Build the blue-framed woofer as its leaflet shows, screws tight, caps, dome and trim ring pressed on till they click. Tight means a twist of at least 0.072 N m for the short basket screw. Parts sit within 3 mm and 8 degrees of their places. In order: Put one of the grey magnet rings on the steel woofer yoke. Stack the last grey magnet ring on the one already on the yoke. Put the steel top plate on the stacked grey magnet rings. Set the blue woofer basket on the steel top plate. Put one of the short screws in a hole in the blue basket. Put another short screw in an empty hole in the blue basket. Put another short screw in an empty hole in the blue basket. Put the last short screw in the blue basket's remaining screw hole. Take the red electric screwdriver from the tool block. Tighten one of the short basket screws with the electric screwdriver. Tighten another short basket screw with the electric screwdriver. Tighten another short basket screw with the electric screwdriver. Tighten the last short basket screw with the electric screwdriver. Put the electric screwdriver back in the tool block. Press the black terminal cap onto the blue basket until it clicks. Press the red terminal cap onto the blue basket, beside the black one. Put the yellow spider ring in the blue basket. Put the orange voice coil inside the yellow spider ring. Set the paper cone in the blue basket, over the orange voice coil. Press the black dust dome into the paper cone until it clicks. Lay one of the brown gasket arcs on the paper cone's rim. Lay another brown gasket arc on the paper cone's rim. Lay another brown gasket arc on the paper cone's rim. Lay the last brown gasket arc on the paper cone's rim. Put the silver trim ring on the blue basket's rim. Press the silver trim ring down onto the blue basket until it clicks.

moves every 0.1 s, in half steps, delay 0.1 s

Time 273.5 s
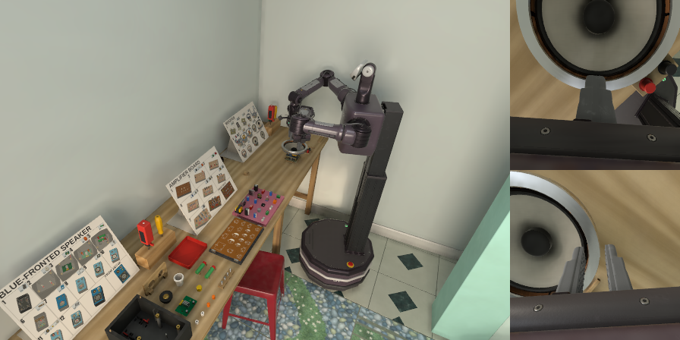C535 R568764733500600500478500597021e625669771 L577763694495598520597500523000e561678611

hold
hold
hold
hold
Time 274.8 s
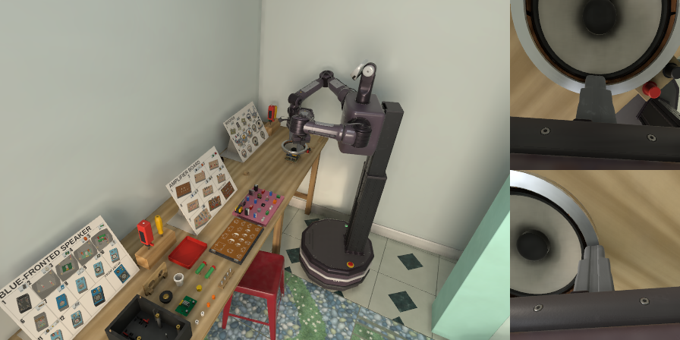C535 R568767732500600500478500597000e625670771 L577767695494598521597501523000e562679612

R502516499 L502518496
R502518499
hold
hold
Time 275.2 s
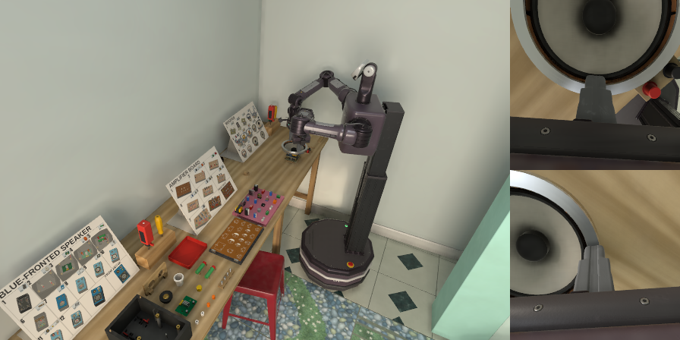C535 R568767732500600500478500597000e624670771 L577767695495598521597501523000e562680612

R502508499500498500530 L500508497499500498530
R502496499 L502498496
R502466499500500500500 L503488495
R502430499 L508474491
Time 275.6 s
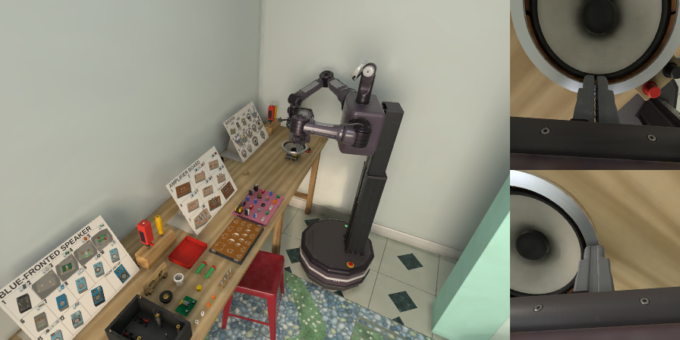C535 R568767733500600500477500597000e624670771 L577767694495598520597500523009e562680612

R503410495e516468500 L527450470
R505408493e512464495 L546434449501500502500e493448467
R505412496e509460492 L551430440e500428466
R502424499e507456489 L551430440e508420465
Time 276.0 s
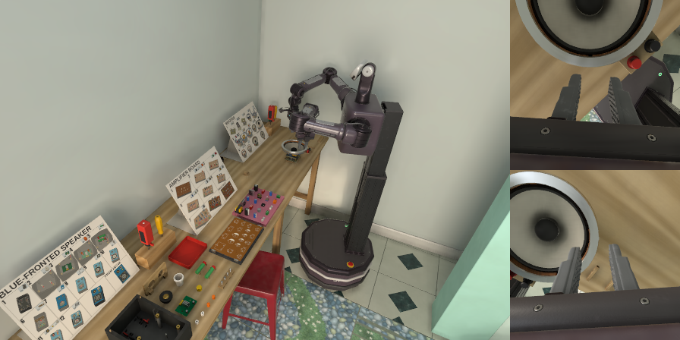C535 R568748732499600500477500597030e629665771 L584756687495598521597500523030e561673607

R500456500500502500500e501470492 L549434444500500500500e511428463
L545442450e516432469
R502500499 L529466469e513452481
hold
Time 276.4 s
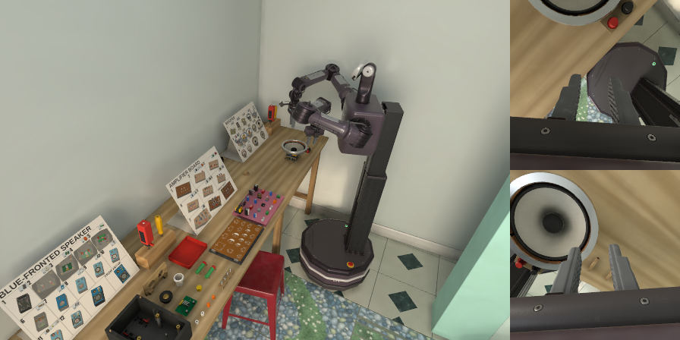C535 R568740733499600500478500598030e631659770 L593742676494598521597501523030e563657600

hold
hold
hold
hold
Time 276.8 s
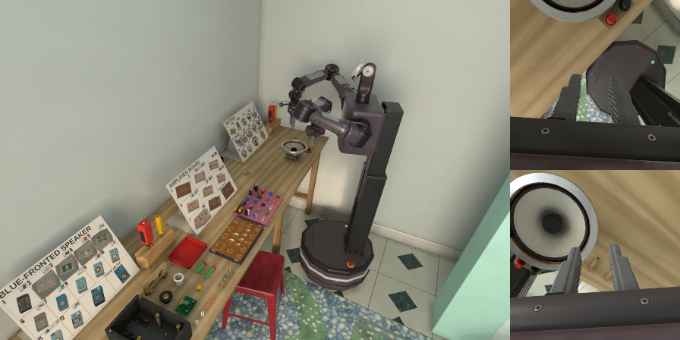C535 R568740733500600500478500598030e630659770 L594742676495598521597500523030e564655599

R503498495
hold
hold
R500498497
hold
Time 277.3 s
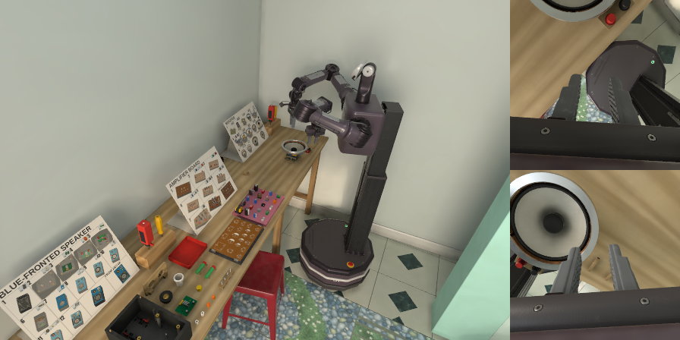C535 R568740732500600500478500598030e630659770 L594742676495598521597500523030e564655599

hold
hold
hold
hold
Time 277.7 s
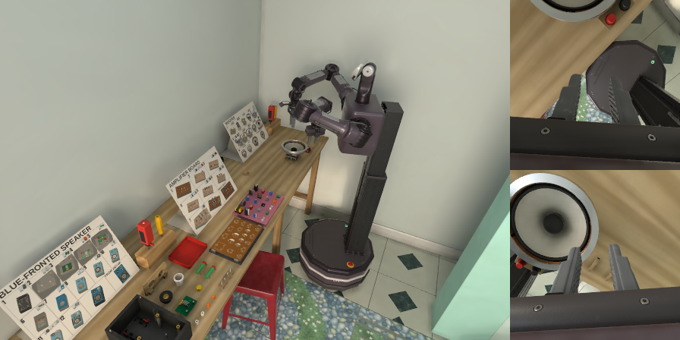C535 R568740732500600500478500598030e630658770 L594742676495598521597500523030e564655599

hold
hold
hold
hold
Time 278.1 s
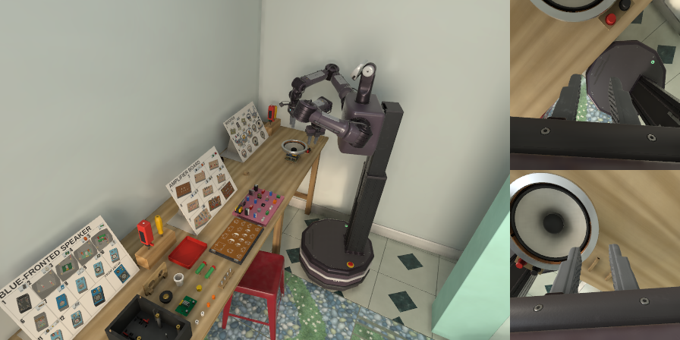C535 R568740732500600500478500598030e630658770 L594742676495598521597500523030e564655599

done
